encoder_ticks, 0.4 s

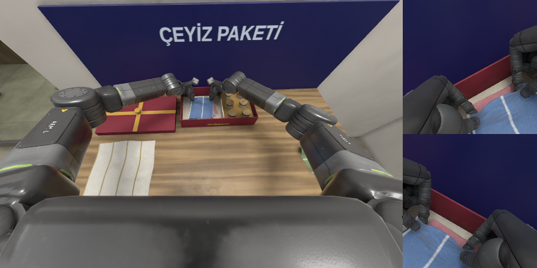R joints 62 22 -74 65 54 -43 43, 620 -54 48, -5 31 -95, 99 15 0, 0, tips 16 39 125, 16 53 126, 6 45 63, -10 43 56, -22 42 51. L joints 73 23 -96 69 53 -37 67, 615 49 49, -2 -31 -95, -100 5 0, 0, tips 16 -39 125, 18 -54 127, 7 -45 63, -10 -43 56, -22 -42 51. Torso joints 341. Base. Head 0 60. Camera 66 0 616, 49 0 -87, 0 -100 0
2751,2295,1209,2788,2663,1557,2540,0,16,39,125,16,53,126,6,45,63,-10,43,56,-22,42,51,2878,2307,957,2830,2656,1629,2815,0,16,-39,125,18,-54,127,7,-45,63,-10,-43,56,-22,-42,51,341,0,0,2048,2048,2730

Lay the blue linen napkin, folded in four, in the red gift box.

2754,2288,1210,2772,2672,1560,2527,10,15,28,124,15,66,125,6,43,71,-10,41,63,-21,40,57,2878,2299,958,2813,2669,1634,2800,10,15,-28,124,15,-66,125,6,-43,73,-10,-40,65,-21,-40,57,341,0,0,2048,2048,2730
